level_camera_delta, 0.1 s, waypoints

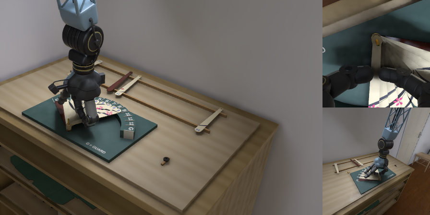R -191 647 954, -4 100 6, -54 -7 84, 6, tips 0 -16 158, 30 116 165, 0 13 160, -30 112 167. Camera 1472, 4 52 85, 100 -7 0

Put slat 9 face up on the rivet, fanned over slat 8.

R500500500499500501494t500503498i500501498m500497498r500505496
